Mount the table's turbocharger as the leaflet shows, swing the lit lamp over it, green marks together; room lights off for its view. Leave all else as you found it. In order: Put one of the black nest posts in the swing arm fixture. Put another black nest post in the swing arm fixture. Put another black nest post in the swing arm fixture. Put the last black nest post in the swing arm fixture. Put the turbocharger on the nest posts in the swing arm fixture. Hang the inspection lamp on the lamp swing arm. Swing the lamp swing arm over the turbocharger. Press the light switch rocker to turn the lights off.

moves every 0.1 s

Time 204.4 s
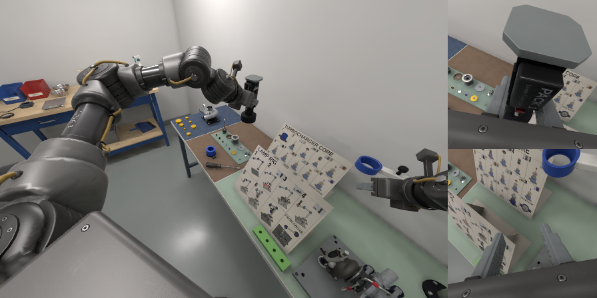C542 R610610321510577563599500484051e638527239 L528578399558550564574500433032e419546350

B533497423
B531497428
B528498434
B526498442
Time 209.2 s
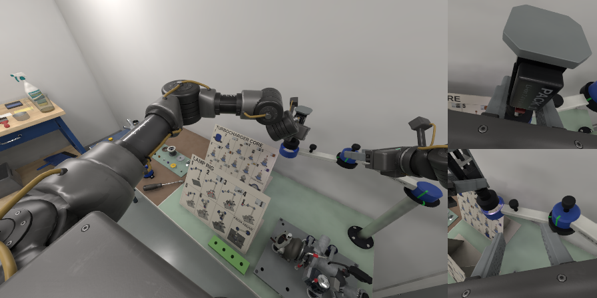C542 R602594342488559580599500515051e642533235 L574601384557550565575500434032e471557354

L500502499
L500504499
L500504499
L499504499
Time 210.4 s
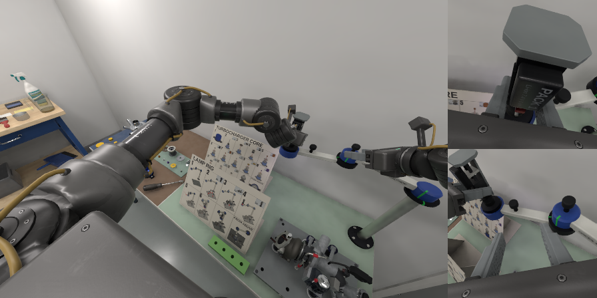C542 R602594342488559580599500515051e642533235 L574607385557550565575500434032e471561354

L499504499
L500504499
L500504499
L500504499
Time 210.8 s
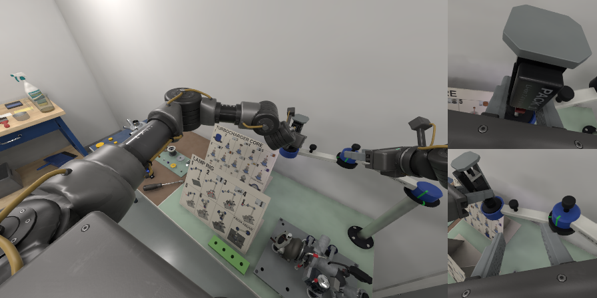C542 R602594342488559580599500515051e642533235 L574610385557550565575500434032e471562354

L499503499
hold
L500499500500500500500
L500499500
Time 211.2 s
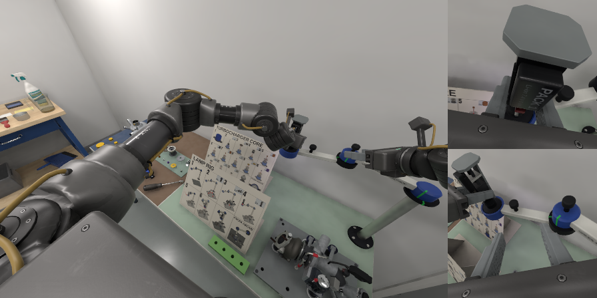C542 R602594342488559580599500515051e643533236 L574610385557550565575500434032e471563354

hold
hold
hold
hold
L500500500500500500530
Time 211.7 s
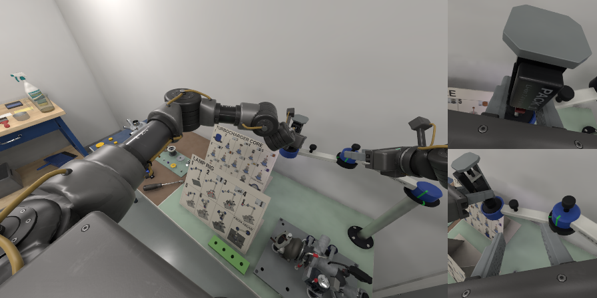C542 R602594342488559580599500515051e642533235 L574610385557549565575500434032e471563354

L500500499
hold
hold
L499500500
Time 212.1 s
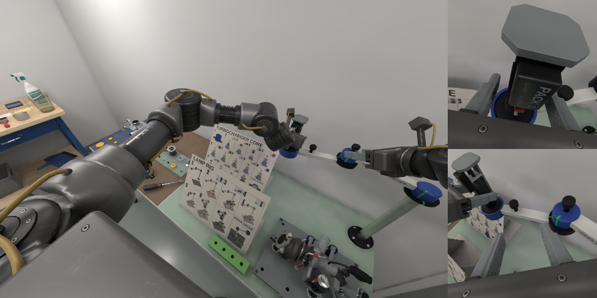C542 R602594342488559580599500515051e643533235 L574610384557549565575500434062e471563354

hold
L499500500500500501500
L494496493497501503500
L487490484494503505500
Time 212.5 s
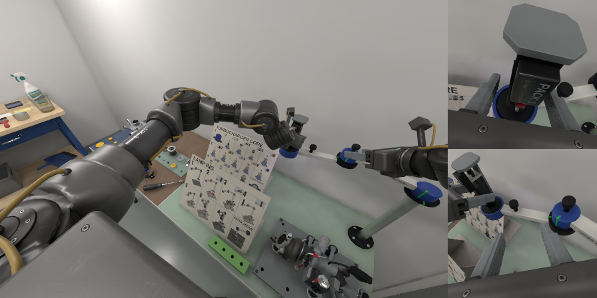C542 R602594342488559580599500515051e642533235 L572609382557553563574500433062e471562354

L481485478492504508500
L476483476491504509500
R497503506499502500500 L469483487491503509500
R494508514498504500500 L463485502491502509500
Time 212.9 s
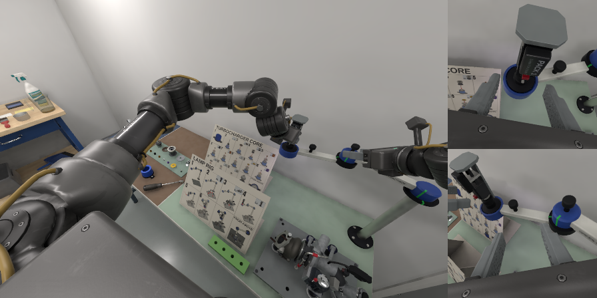C542 R601595344489559580599501513051e642533238 L561602376553567553570500429062e466554356

R490513524496506500500 L457487518492501508500
R487517531495508499500 L454489529493500506500
R485519533495509499500 L453490534494499505500
R486518531495509500500 L454490534495499505500
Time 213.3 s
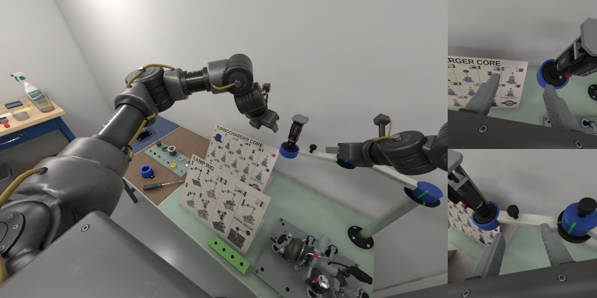C542 R597602356498565576600501502051e633533252 L542598387546576546571500429062e451549356

R487517530495509500500 L457489532495499505500e470487499
R488518529495509500500 L460489529496499505500
R491519527496507500500 L468491523497499504500
R495519525497505499500 L478495516497499503500e489487497
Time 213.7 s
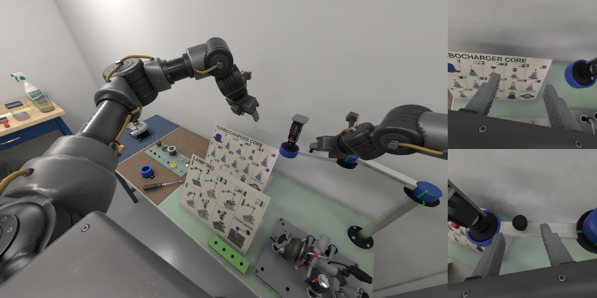C542 R592610369506570571600501491051e620537269 L526594399541581542571500430062e440545356

R499519523 L489497509e493487497
R501518520500501500500 L496498503e498494499
R502516514
R502511510
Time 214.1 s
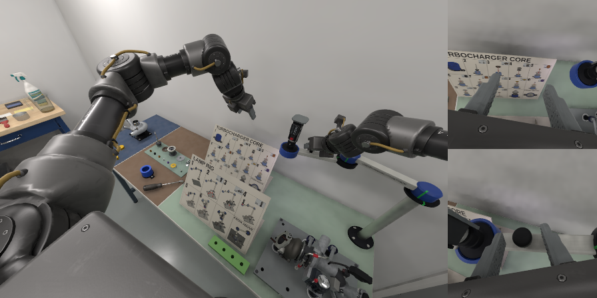C542 R592618376508571570599500489051e613544276 L524593400540582541572500430062e438542356

R501506506
hold
hold
R500500499500500500460
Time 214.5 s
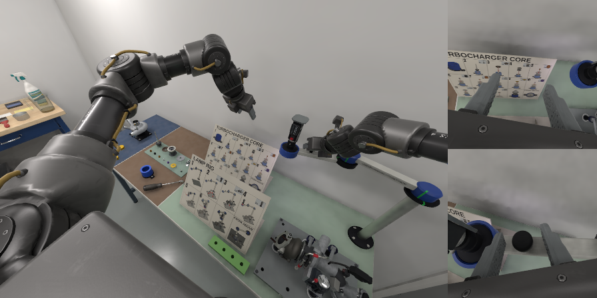C542 R592619378508571570599500489051e612545277 L524593400540582541572500430062e438542356

hold
hold
hold
hold
hold
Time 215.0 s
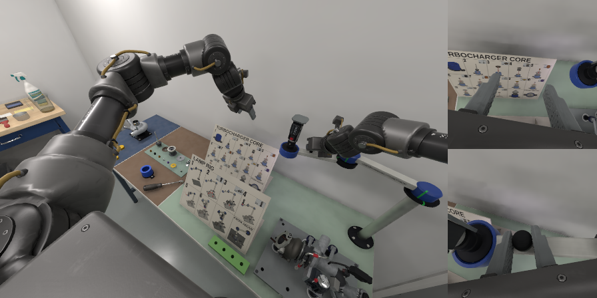C542 R592619378508571570599500489026e612545277 L524593400540582541572500430062e438542356

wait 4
R501500500 L500500500
L501500501
R502500500
hold
hold
R494500491500496500500
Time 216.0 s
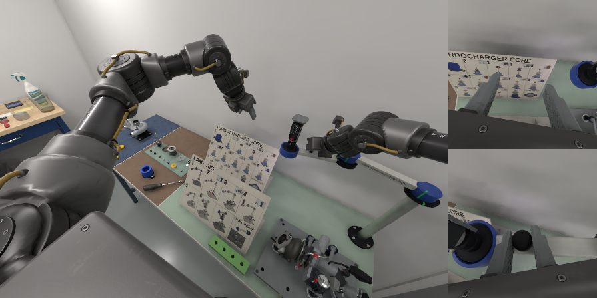C542 R592619378508571570599500489026e612545277 L524593400540582541572500430062e439542356

R487500481500492500500e511492491
R482500473500490500500
R481500469500489500500
R481500467499489500500
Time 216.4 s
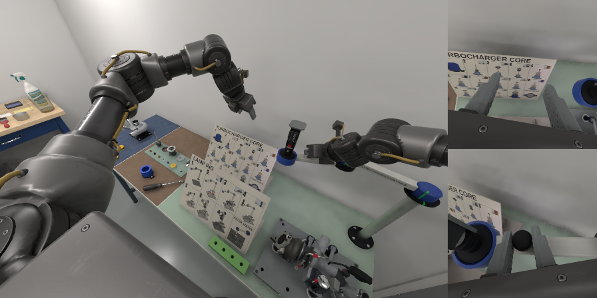C542 R585619368498570571600500503026e619542271 L524593400540582541572500430062e438542355

R482500468499489500500
R484500468500489500500
R486500468500488500500e516496483
R487500467499488500500e515496483
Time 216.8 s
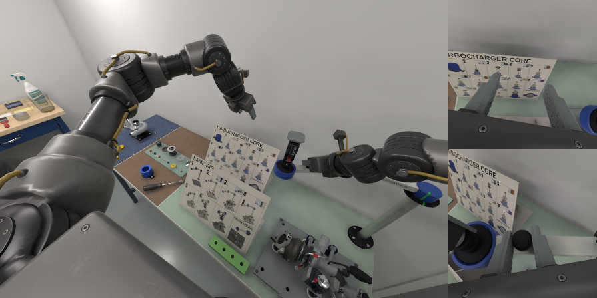C542 R579619354486570570598499521026e626541264 L524593400540582541572500430062e438542356

R488501466499489501500e515497482
R490501466499489501500
R492501467499488500500 L499499499
R496500472500486500500
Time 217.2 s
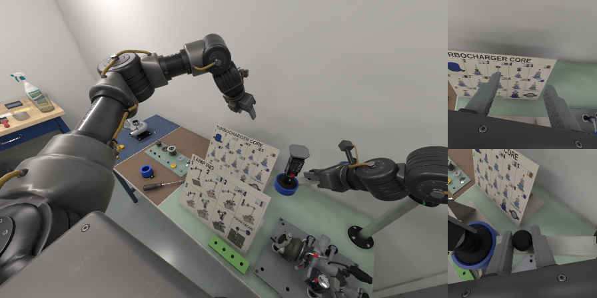C542 R575618340474571566593499538026e633540255 L524593400540582541572500430062e439542356

R500500478500484501500
R503500481499484501500
R505500482499484500500
R506500483499485500500
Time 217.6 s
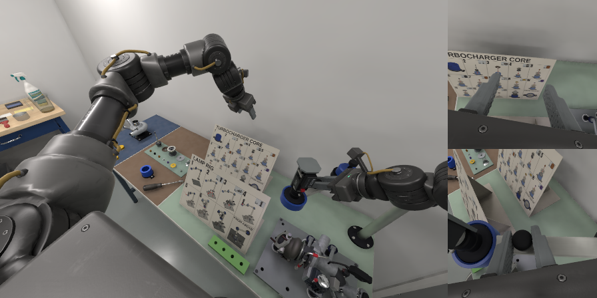C542 R575618332460570559582500557026e639541247 L524593400540582541572500430062e438542356

R507500483499485500500
R508500483500485500500e506498488
R510500483500485500500e505497489
R511500484500485500500e503497492
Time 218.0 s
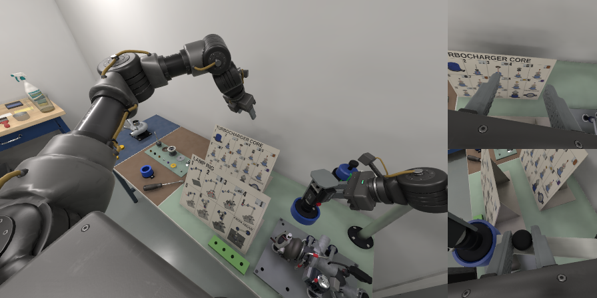C542 R579619324446570546564500577026e642541241 L524593400540582541572500430062e438542356

R512500485500485500500e502498494
R513500485500485500500e503502494
R514500486500485500500e503504495
R514500488500486499500e502503497
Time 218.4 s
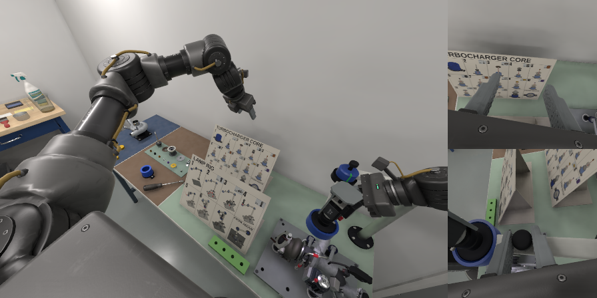C542 R584619317436570531544500590026e644542238 L524593400540582541572500430062e439542356

R514500489500486499500e498499503
R513500491500488499500
R511500494500491499500
R507500497500495499500e499501502
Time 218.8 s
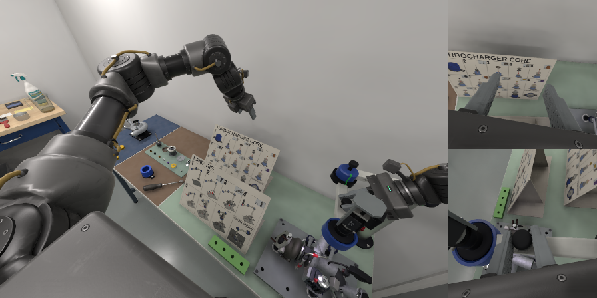C542 R589619313431570518525500597026e643541239 L524593400540582541572500430062e439542356

hold
R501500501500501500500
hold
hold
R501500501500501500519
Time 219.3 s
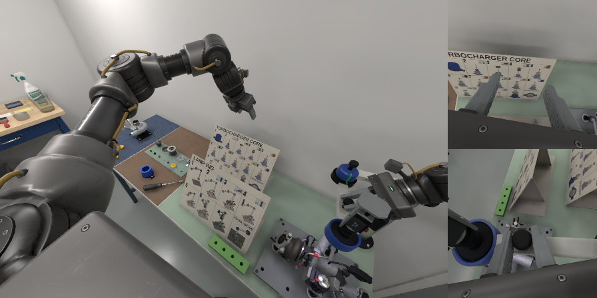C542 R590618313431570517524500597026e643541239 L524593400540582541572500430062e439542356

hold
hold
hold
hold
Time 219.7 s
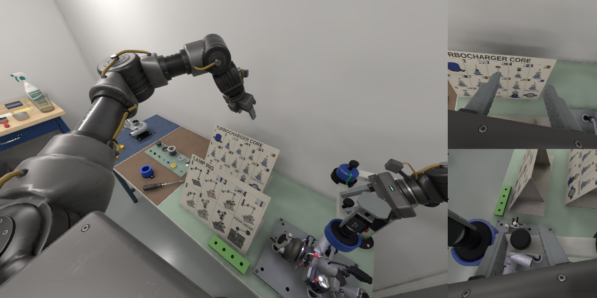C542 R590619313431570518525500597045e643541239 L524593400540582541572500430062e438542356

hold
R502495499
R508485497
R514476496500501500500
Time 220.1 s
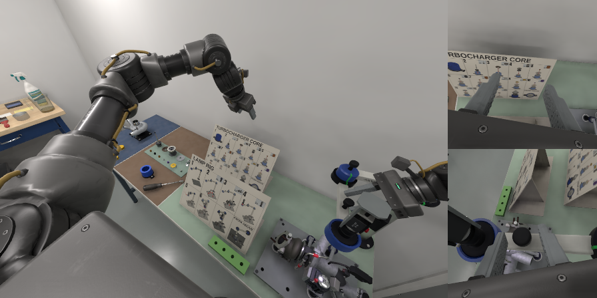C542 R592614312431570518525500597045e643540237 L524593400540582541572500430062e439542355

R519471496500502500500
R524471495500505500500
R530475495500510501500
R534482495501515501500
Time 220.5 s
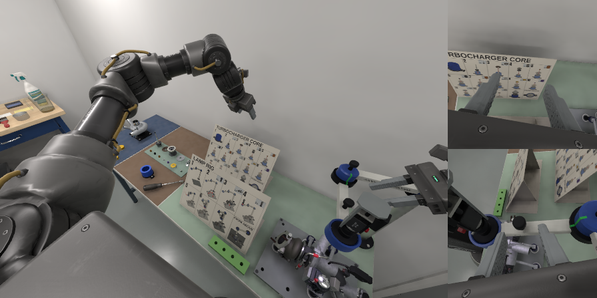C542 R604603310433570526536500593045e646534228 L524593400540582541572500430062e439542356

R535486496501517501500
R535489496501518501500
R534490496501518501500
R534490497501518501500
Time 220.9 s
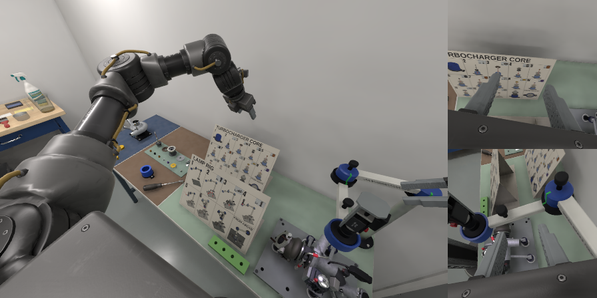C542 R619598309442568544560499580045e649536215 L524593400540582541572500430062e438542356

R534490497502518501500
R534491497502518501500
R535493496501518501500e502502477
R535495496501517501500
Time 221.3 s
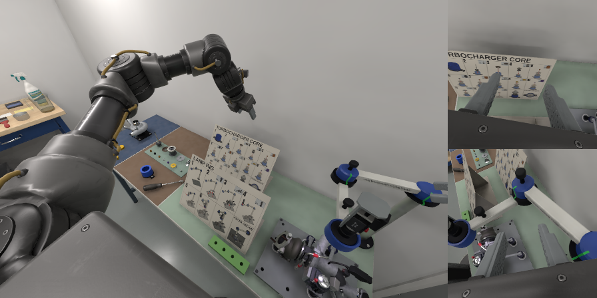C542 R634595307454566559579499562045e651538203 L524593400540582541572500430062e438542356

R535497497502518501500
R535498498503518501500
R534500498503518501500
R534503497502518501460
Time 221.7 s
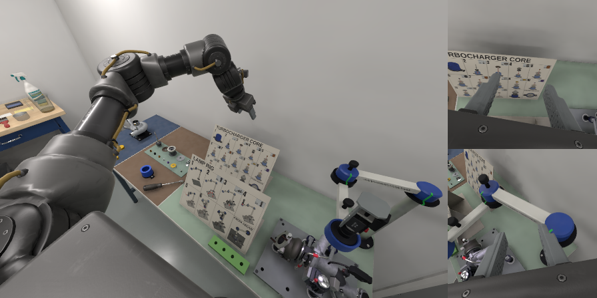C542 R649594306471563572592499538045e652542195 L524593400540582541572500430062e438542356

R534506497502518500460
R534508498503518500460
R534510498503518500467
R534512498503518500500
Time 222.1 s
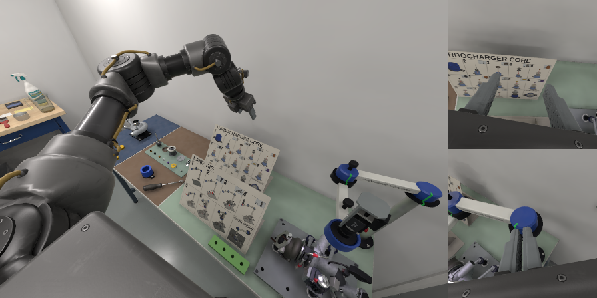C542 R664598305491560579599498513000e652546190 L524593400540582541572500430062e438542356

R533515498504518500500
R533518498504518500500e501509498
R533519498504518500500e501508501
R533519499504517499500
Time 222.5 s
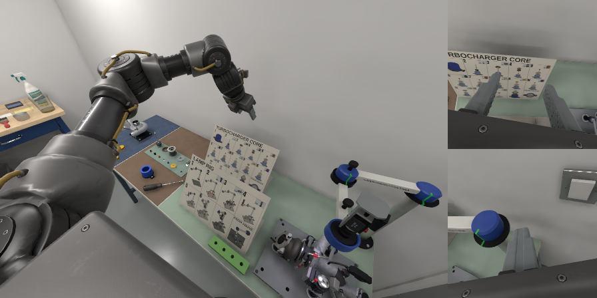C542 R679606304512556582599499486000e653550189 L524593400540582541572500430062e438542356

R533520499504517499500
R535519502504518500500
R537518506504517500500
R536515513503514499500
